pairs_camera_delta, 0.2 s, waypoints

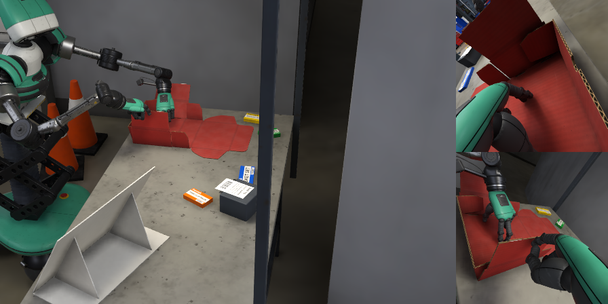R -360 -121 2406, 4 72 69, 85 -39 35, 0, tips 32 78 95, 28 109 121, 5 40 64, -10 38 59, -22 38 54. L -282 -116 2648, 2 87 49, -8 -49 87, 96, tips 15 13 122, 23 -104 125, 6 -106 125, -10 -40 66, -21 -39 60. Base. Camera 2071, 0 -85 -52

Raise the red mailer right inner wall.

R: position x=-1 y=-9 z=-33 rotation rx=-5.0 ry=-0.5 rz=+0.9 thumb thumb_x=+0 thumb_y=+0 thumb_z=+0 index index_x=+0 index_y=+2 index_z=-1 middle middle_x=+0 middle_y=+0 middle_z=+1 ring ring_x=+0 ring_y=+0 ring_z=+0 little little_x=+0 little_y=+0 little_z=+0 | L: position x=-1 y=+17 z=+12 rotation rx=+1.6 ry=-0.4 rz=+1.1 grip=-8 thumb thumb_x=+0 thumb_y=-5 thumb_z=+2 index index_x=+1 index_y=-2 index_z=+0 middle middle_x=+0 middle_y=+4 middle_z=+2 ring ring_x=+0 ring_y=+0 ring_z=+0 little little_x=+1 little_y=+0 little_z=+0 | base forward=+0 left=+0 turn_left=+0.0
